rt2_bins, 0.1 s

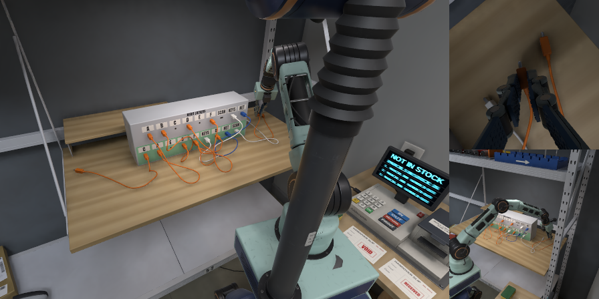R 737 -214 53, 42 -9 -90, -22 -98 0, 12. Camera -280 349 583, 78 -29 -56, -33 -94 4

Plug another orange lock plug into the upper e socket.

0 112 132 135 129 128 132 255
